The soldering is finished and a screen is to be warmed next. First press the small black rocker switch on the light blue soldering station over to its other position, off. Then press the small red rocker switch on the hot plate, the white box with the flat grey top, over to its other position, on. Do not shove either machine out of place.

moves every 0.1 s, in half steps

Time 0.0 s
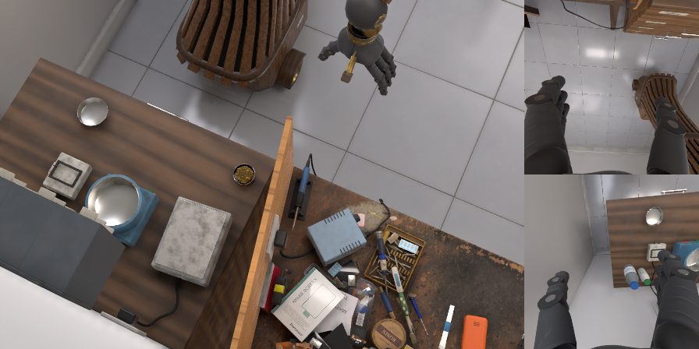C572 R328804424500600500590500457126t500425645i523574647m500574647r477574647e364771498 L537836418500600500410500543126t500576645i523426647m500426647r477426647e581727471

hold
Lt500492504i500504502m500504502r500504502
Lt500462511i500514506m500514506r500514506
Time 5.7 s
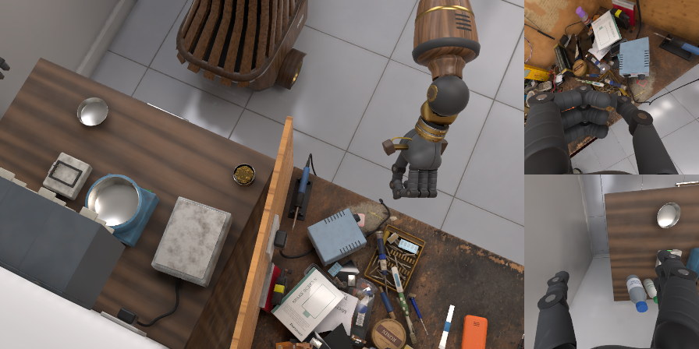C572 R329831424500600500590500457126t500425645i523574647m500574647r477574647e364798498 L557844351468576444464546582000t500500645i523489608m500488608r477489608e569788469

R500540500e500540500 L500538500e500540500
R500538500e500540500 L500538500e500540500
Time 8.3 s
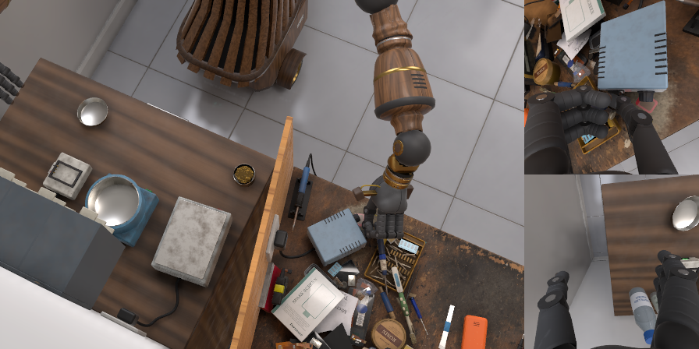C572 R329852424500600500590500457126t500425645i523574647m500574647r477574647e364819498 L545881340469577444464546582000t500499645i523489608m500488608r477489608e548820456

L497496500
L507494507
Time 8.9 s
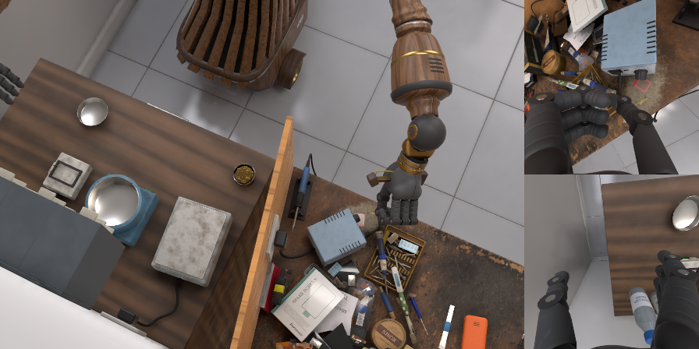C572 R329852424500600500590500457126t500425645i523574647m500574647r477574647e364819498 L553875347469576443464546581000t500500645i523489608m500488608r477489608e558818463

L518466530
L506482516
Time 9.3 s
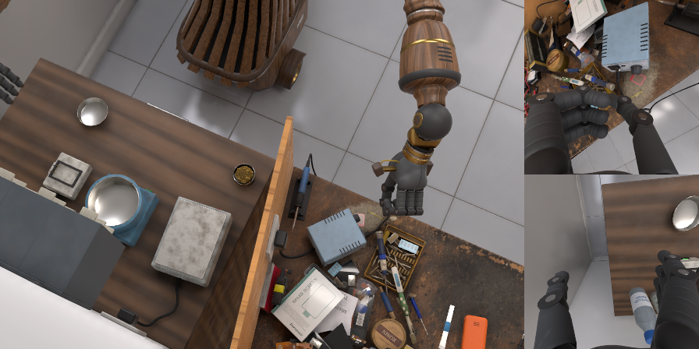C572 R328852424500600500590500457126t500425645i523574647m500574647r477574647e364819498 L554872350469576444464546582000t500500645i523489608m500488608r477489608e565814467

hold
L483500520500496500500
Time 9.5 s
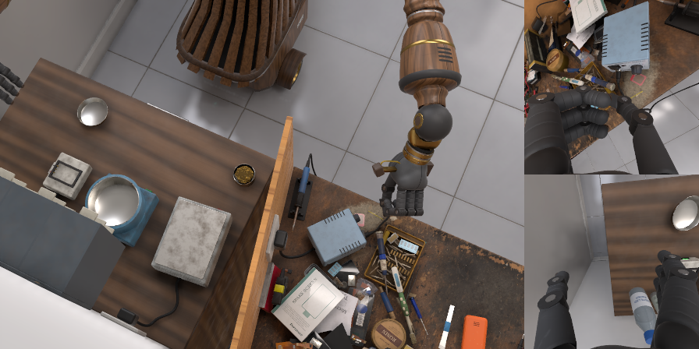C572 R329852424500600500590500457126t500425645i523574647m500574647r477574647e364819498 L554872350469576443464545581000t500500645i523489608m500488608r477489608e565814467

L465502544500494503500
L450504558502492504500
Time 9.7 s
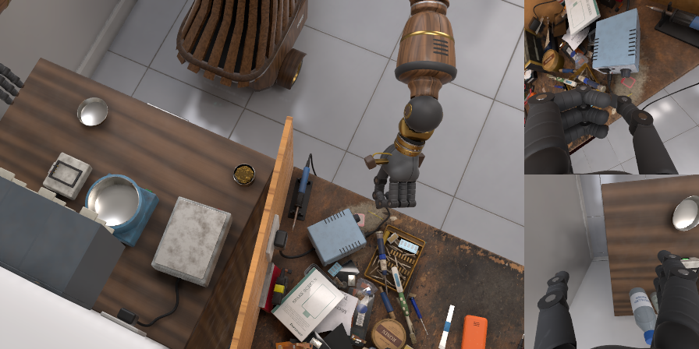C572 R329852424500600500590500457126t500425645i523574647m500574647r477574647e364819498 L550872356470576443461545580000t500500645i523489608m500488608r477489608e570812472

L443506565501490506500
L436508567501490506500
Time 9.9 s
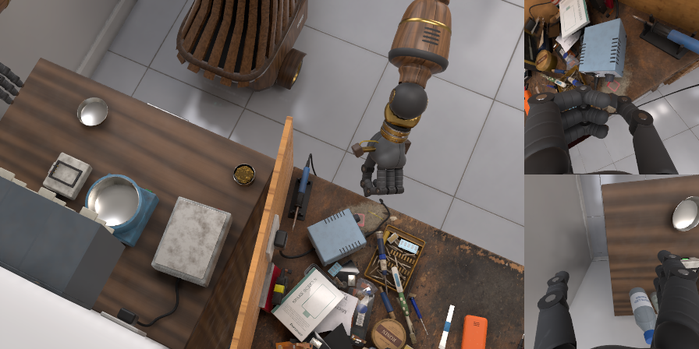C572 R329852424500600500590500457126t500425645i523574647m500574647r477574647e364819498 L543873364471576442457544579000t500500645i523489608m500488608r477489608e576807477

L433508568503490507500
L435508565503488507500
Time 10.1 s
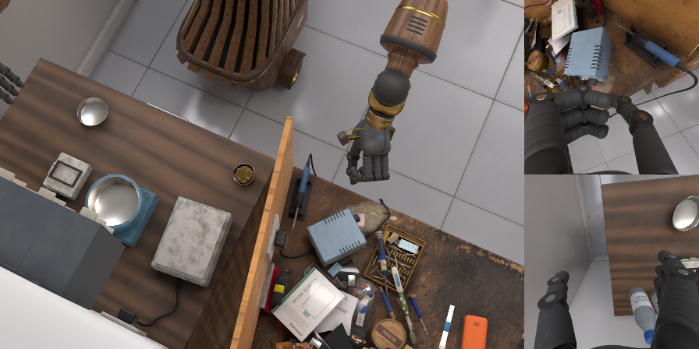C572 R329852424500600500590500457126t500425645i523574647m500574647r477574647e364819498 L536874371472576441453543577000t500500645i523489608m500488608r477489608e580801480

L440506561503488507500
L440504558503490507500
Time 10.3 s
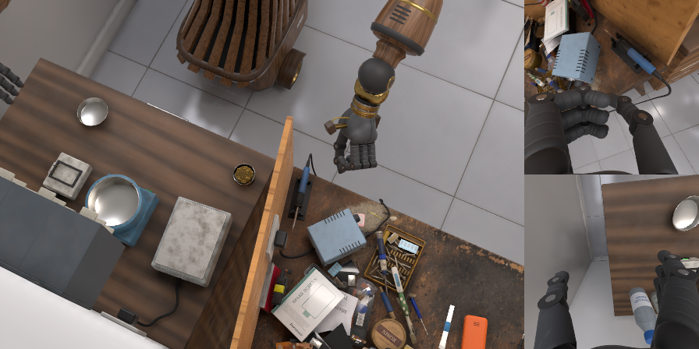C572 R328852424500600500590500457126t500425645i523574647m500574647r477574647e364819498 L529875378473576440449541575000t500500645i523489608m500488608r477489608e582795481

L437506559503490507500
L432508562503486507500
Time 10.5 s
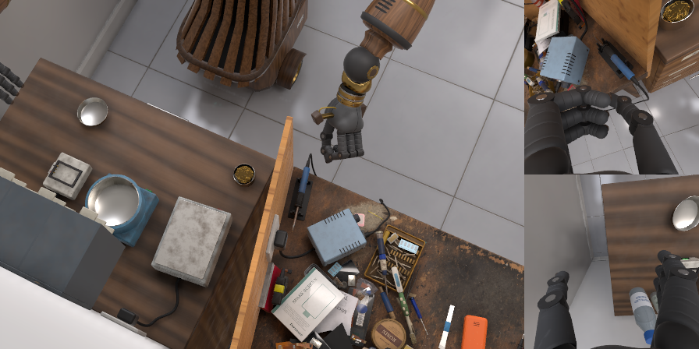C572 R329852424500600500590500457126t500425645i523574647m500574647r477574647e364819498 L522876385474575440445539573000t500500645i523489608m500488608r477489608e583794481

L424506567504484508500
L420504561503482510500
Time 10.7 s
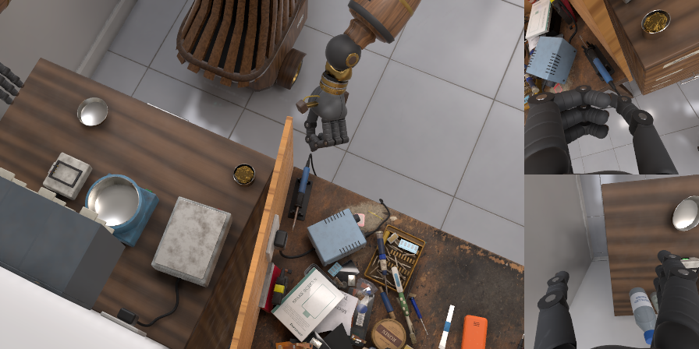C572 R329852424500600500590500457126t500425645i523574647m500574647r477574647e364819498 L513876392475575439439536570000t500500645i523489608m500488608r477489608e583799485

L419504556501482508500
L422502548503482507500
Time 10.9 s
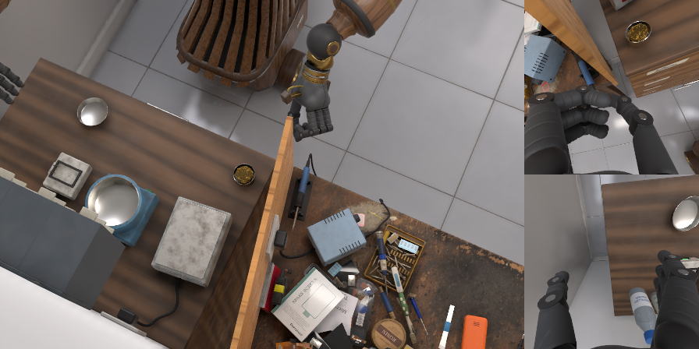C572 R329852424500600500590500457126t500425645i523574647m500574647r477574647e364819498 L504877398477575438433534566000t500500645i523489608m500489608r477489608e579812492

L425500538504482508500
L428500530503482510500
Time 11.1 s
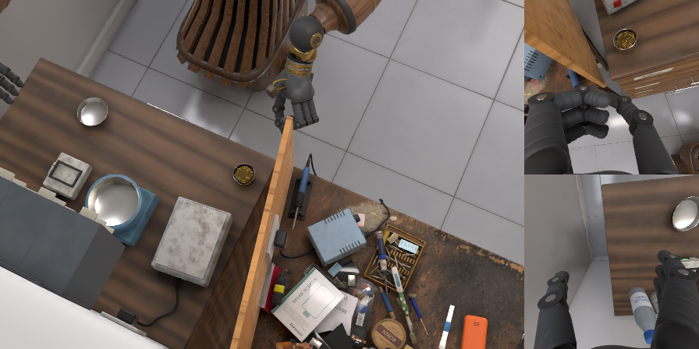C572 R329852424500600500590500457126t500425645i523574647m500574647r477574647e364819498 L496877402479575437427531561000t500500645i523489608m500488608r477489608e571827498

L428498516503480510500
L431494498503478510500
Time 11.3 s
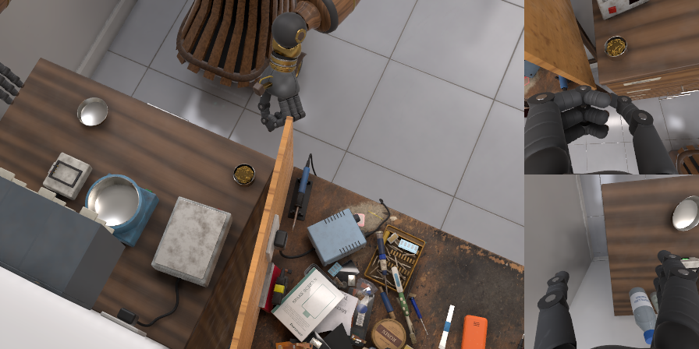C572 R329852424500600500590500457126t500425645i523574647m500574647r477574647e364819498 L488876403482575437421527555000t500500645i523489608m500489608r477489608e559840504

L430492488503478510500
R500500500 L434490461503476510500
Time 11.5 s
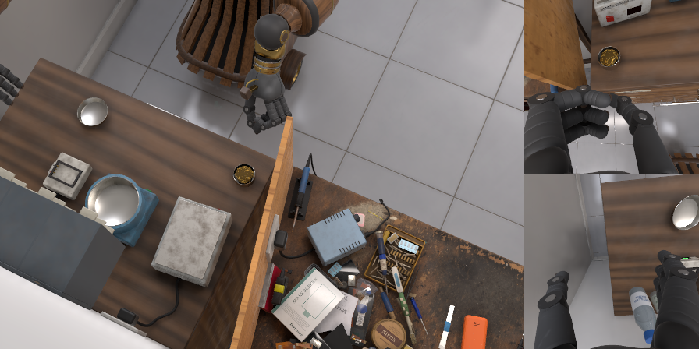C572 R328852423500600500590500457126t500425645i523574647m500574647r477574647e364819497 L481876401484576436415523548000t500500645i523489608m500489608r477489608e543850505

R501498506 L438482435504474512500
R502498504 L450478418504476512500
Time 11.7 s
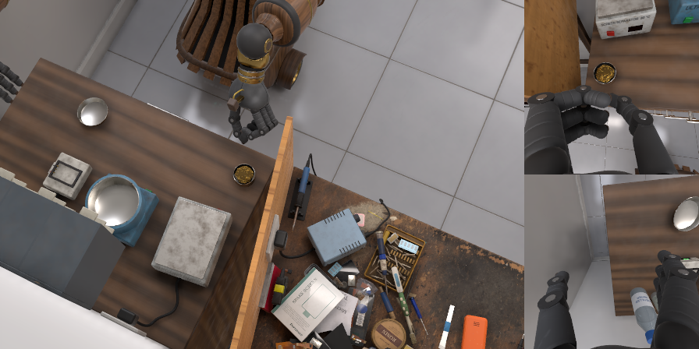C572 R328852425500600500590500457126t500425645i523574647m500574647r477574647e364820498 L473873393487576436410518540000t500500645i523489608m500489608r477489608e527856501

R502500497 L462480408503480510500
R503500492 L470482413501486506500
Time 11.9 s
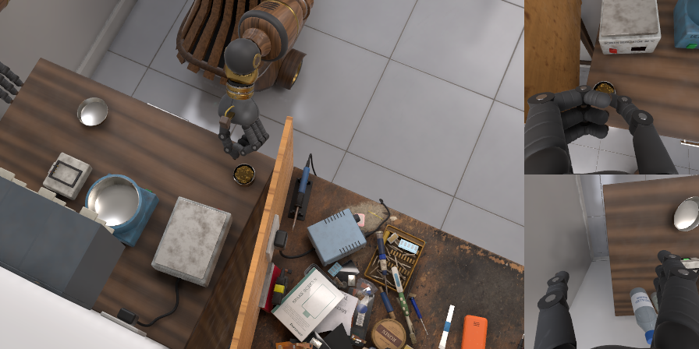C572 R328852424500600500590500457126t500425645i523574647m500574647r477574647e364820498 L469871382489576436407515534000t500500645i523489608m500489608r477489608e517856492

L474482433500490503500
L479486461500494503500
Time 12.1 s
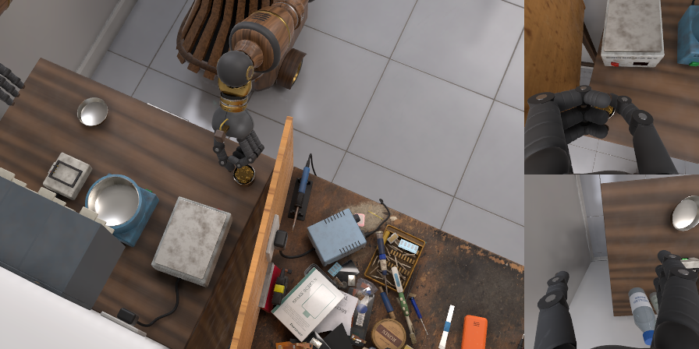C572 R329852423500600500590500457126t500425645i523574647m500574647r477574647e364819498 L467870376491577436406514531000t500500645i523489608m500489608r477489608e511855486

R499496504 L483490483
R498500503 L487496494
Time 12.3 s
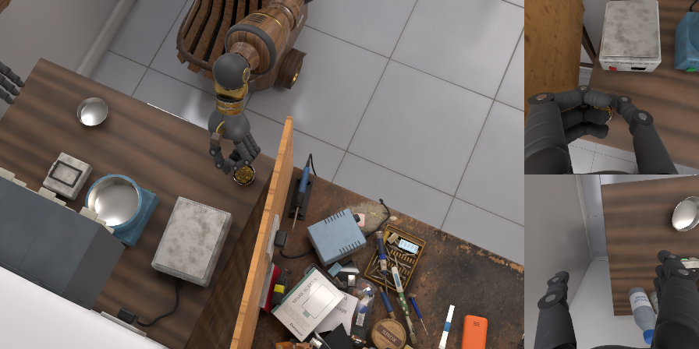C572 R329852424500600500590500457126t500425645i523574647m500574647r477574647e364819498 L466869375491577436406514530000t500500645i523489608m500489608r477489608e508854483

L493500495
hold
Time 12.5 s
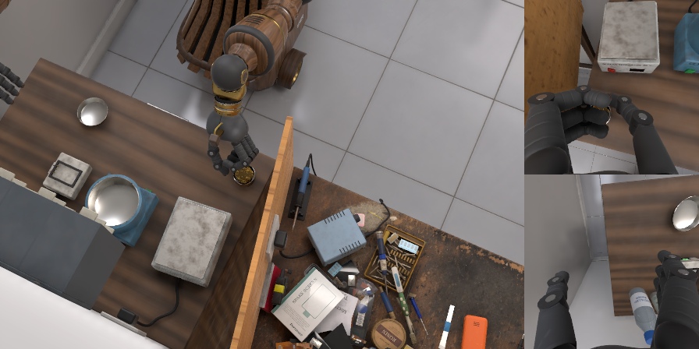C572 R329852424500600500590500457126t500425645i523574647m500574647r477574647e364819498 L465869374490576436406514530000t500500645i523489608m500489608r477489608e507854483

R500498500
hold
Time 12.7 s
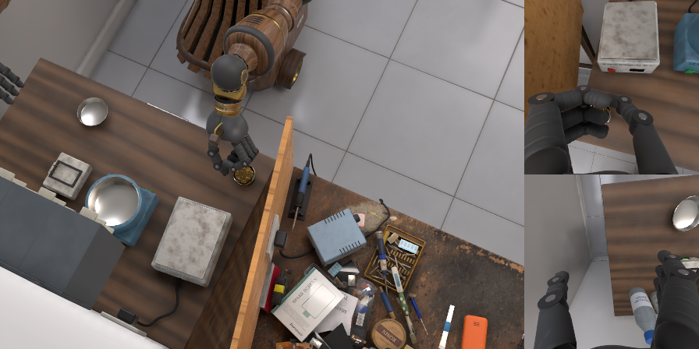C572 R328852424500600500590500457126t500425645i523574647m500574647r477574647e364819498 L465869374490576436406514530000t500500645i523489608m500489608r477489608e507854483

hold
hold
hold
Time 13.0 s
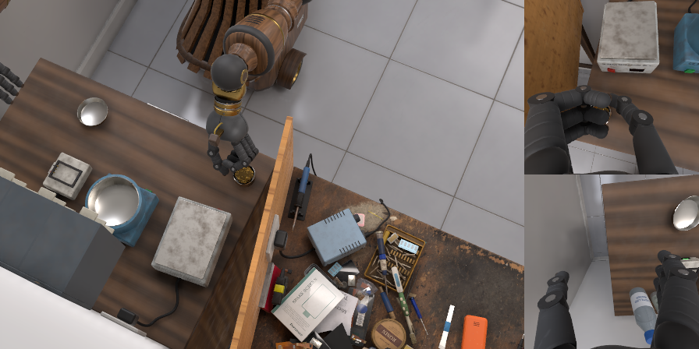C572 R328852424500600500590500457126t500425645i523574647m500574647r477574647e364819498 L465869374490576436406514531000t500500645i523489608m500489608r477489608e507854483

R502498501
L504498501
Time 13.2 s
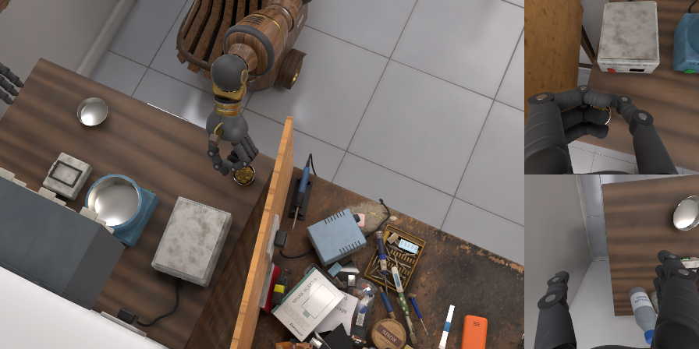C572 R328852424500600500590500457126t500425645i523574647m500574647r477574647e364819498 L465869374490576436406514530000t500500645i523489608m500489608r477489608e507854483

hold
L502498501
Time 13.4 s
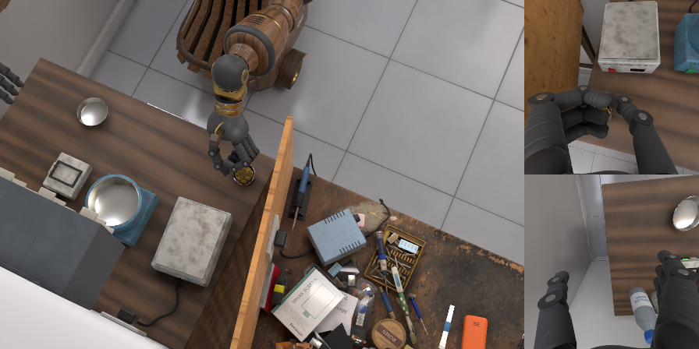C572 R328852424500600500590500457126t500425645i523574647m500574647r477574647e364819498 L465869374490576436406514530000t500500645i523489608m500489608r477489608e507854483

hold
hold
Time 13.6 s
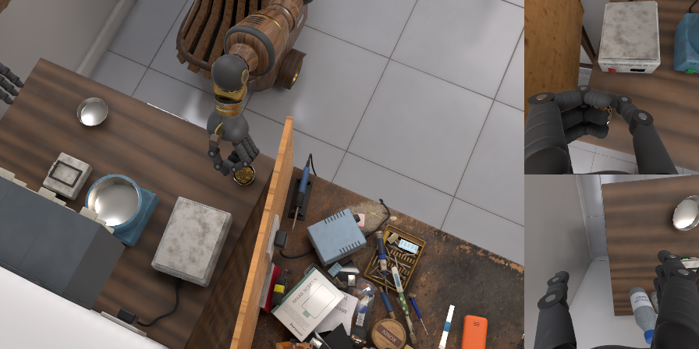C572 R328852424500600500590500457126t500425645i523574647m500574647r477574647e364819498 L465869374490576436406514530000t500500645i523489608m500489608r477489608e507854483

L496518488
L493540471
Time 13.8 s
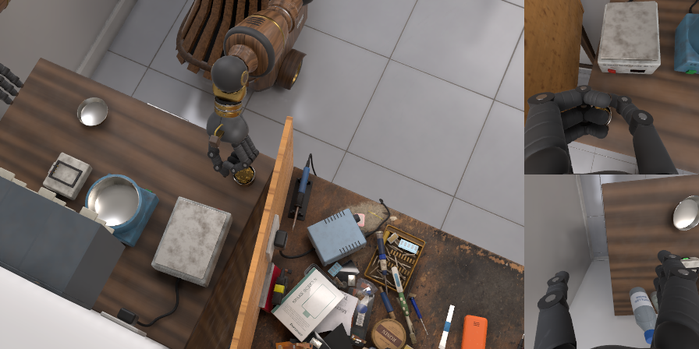C572 R328852424500600500590500457126t500425645i523574647m500574647r477574647e363819498 L464871372490576436406514531000t500500645i523489608m500489608r477489608e507854482

L490558459
L489562453
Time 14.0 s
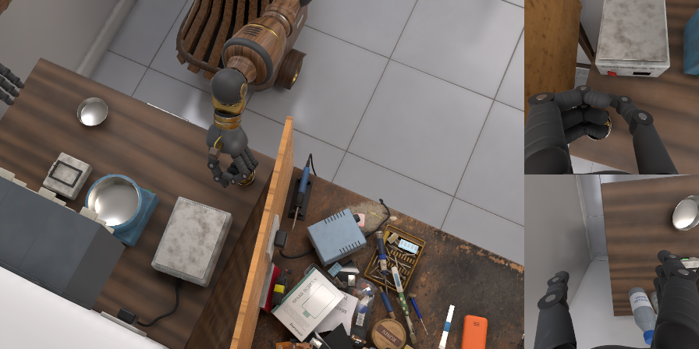C572 R329852423500600500590500457126t500425645i523574647m500574647r477574647e364820498 L464876369491577436406514530000t500500645i523489608m500489608r477489608e505853481

R500496503 L486546461
R496498502 L485526470499500502500
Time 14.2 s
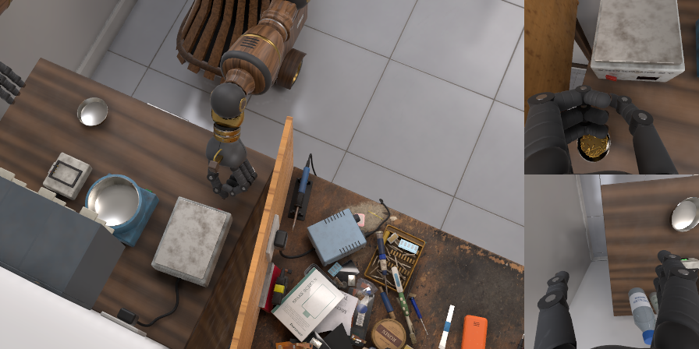C572 R329852424500600500590500457126t500425645i523574647m500574647r477574647e364820498 L463882364491577436406514530000t500500645i523489608m500489608r477489608e502852478

R494500501 L487510476
L490502479
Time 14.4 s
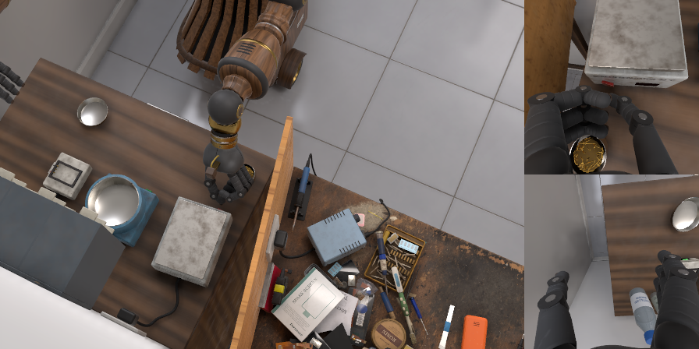C572 R329852424500600500590500457126t500425645i523574647m500574647r477574647e364820498 L461885361490576436406513530000t500500645i523489608m500489608r477489608e501851476

L494500484
L496498488
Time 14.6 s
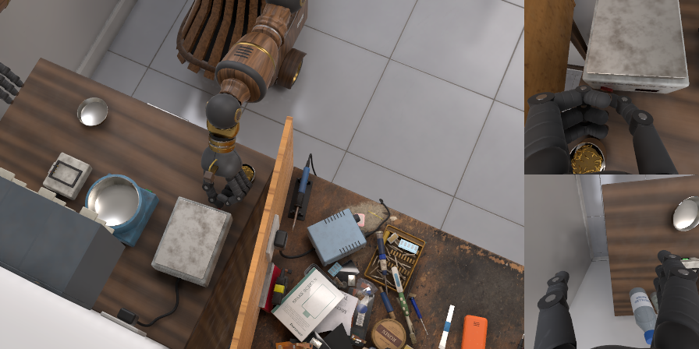C572 R328852424500600500590500457126t500425645i523574647m500574647r477574647e364819498 L460885359490577436406513530000t500500645i523489608m500489608r477489608e499850474

L499496492
L501496496
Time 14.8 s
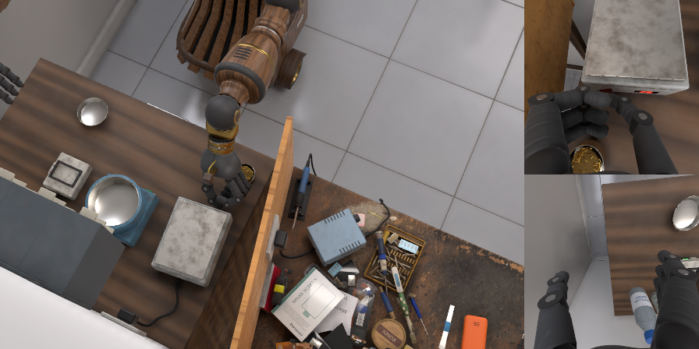C572 R328852424500600500590500457126t500425645i523574647m500574647r477574647e364819498 L460885358490577437406513530000t500499644i523489608m500489608r477489608e499850474

L504490508t500501501
R503500500 L509482526
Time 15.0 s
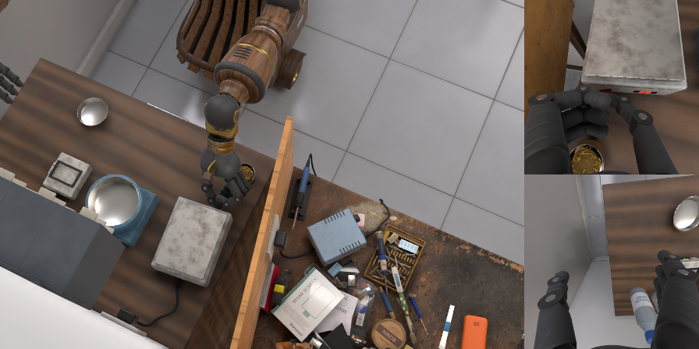C572 R328852424500600500590500457126t500425645i523574647m500574647r477574647e364820498 L460884359490576436406513530000t500500645i523489608m500489608r477489608e499850474

L514470549
R500498500 L514452564
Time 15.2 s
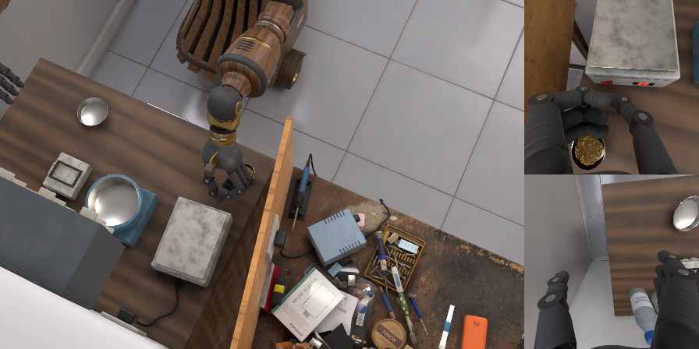C572 R328852424500600500590500457126t500425645i523574647m500574647r477574647e364819498 L461881364490576436406513530000t500500645i523489608m500489608r477489608e502852478

L512440567
R500498500 L513436565
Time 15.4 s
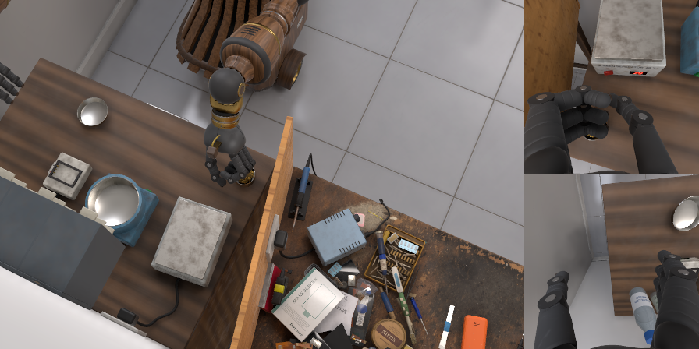C572 R328852424500600500590500457126t500425645i523574647m500574647r477574647e364819498 L463875372490576436405513530000t500500645i523489608m500489608r477489608e505854483

L512436562
L508436559
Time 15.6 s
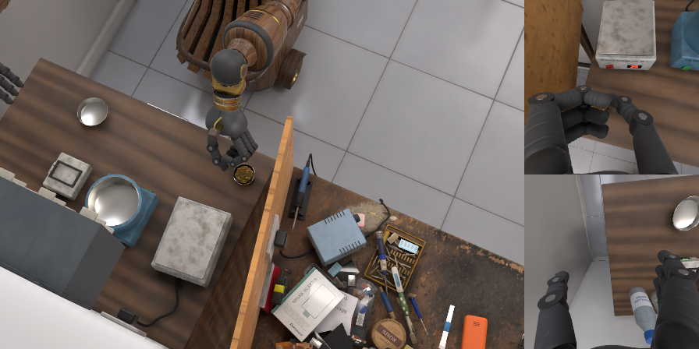C572 R328852424500600500590500457126t500425645i523574647m500574647r477574647e364819498 L464869377490576436406513530000t500500645i523489608m500489608r477489608e507855486

L504444549
L504456537
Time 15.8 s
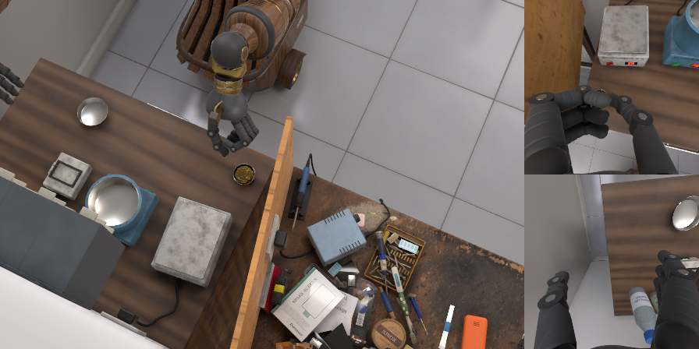C572 R329852424500600500590500457126t500425645i523574647m500574647r477574647e364819498 L465861384490576436405513530000t500500645i523489608m500489608r477489608e508856488

L503476519
hold
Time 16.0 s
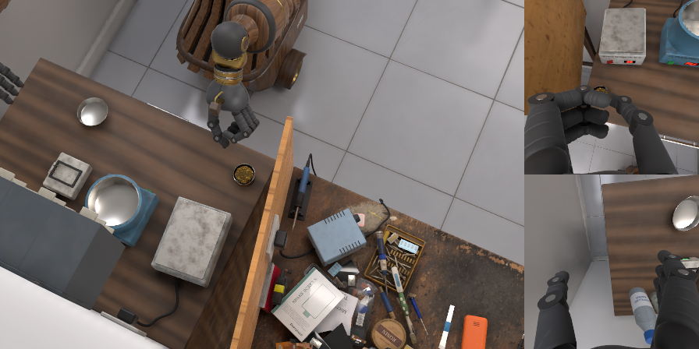C572 R328852424500600500590500457126t500425645i523574647m500574647r477574647e364819498 L466858387490576436406513530000t500500645i523489608m500489608r477489608e508856489

L500500500
hold
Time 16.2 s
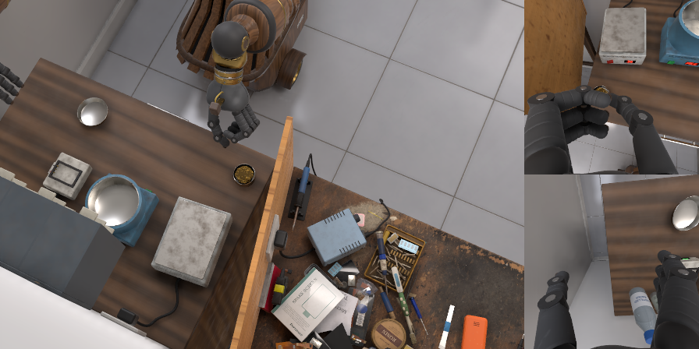C572 R328852424500600500590500457126t500425645i523574647m500574647r477574647e364819498 L466858387490576436406513530000t500500645i523489608m500489608r477489608e508856489

hold
hold
L499498502
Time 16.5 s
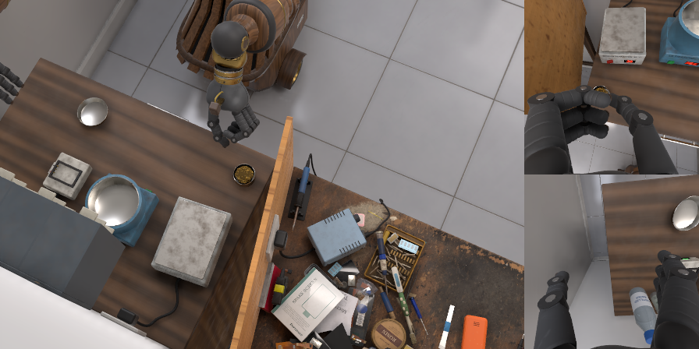C572 R328852424500600500590500457126t500425645i523574647m500574647r477574647e364819498 L466858387490576436406513530000t500500645i523489608m500489608r477489608e508856489

L497498500
hold
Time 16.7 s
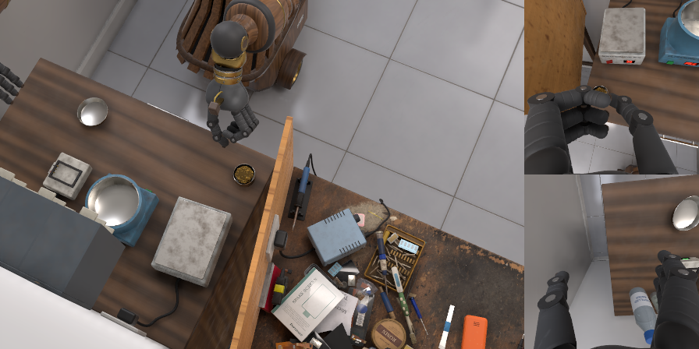C572 R328852424500600500590500457126t500425645i523574647m500574647r477574647e364819498 L465858387490576436406513530000t500500645i523489608m500489608r477489608e508856489

hold
hold
hold
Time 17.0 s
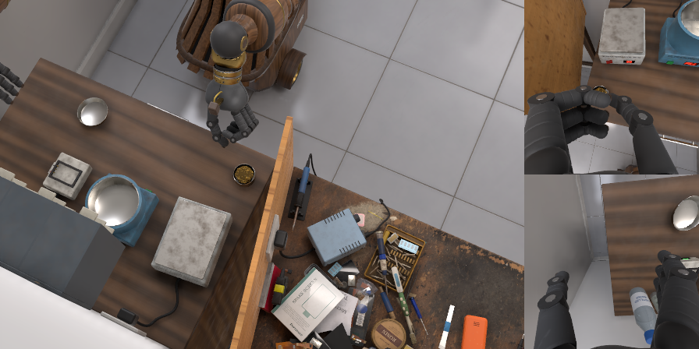C572 R328852424500600500590500457126t500425645i523574647m500574647r477574647e364819498 L465858387490576436406513530000t500500645i523489608m500489608r477489608e508856489

hold
hold
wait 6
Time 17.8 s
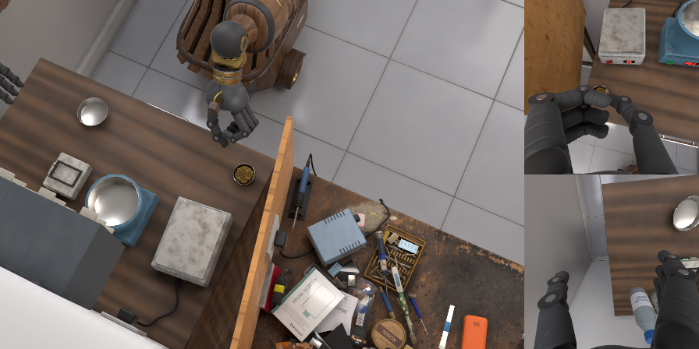C572 R328852424500600500590500457126t500425645i523574647m500574647r477574647e364819498 L465858387490576436406513530000t500500645i523489608m500489608r477489608e508856489

hold
hold
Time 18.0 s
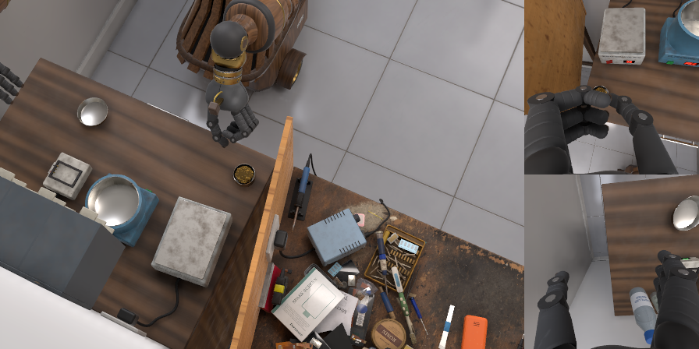C572 R328852424500600500590500457126t500425645i523574647m500574647r477574647e364819498 L465858387490576436406513530000t500500645i523489608m500489608r477489608e508856489

done
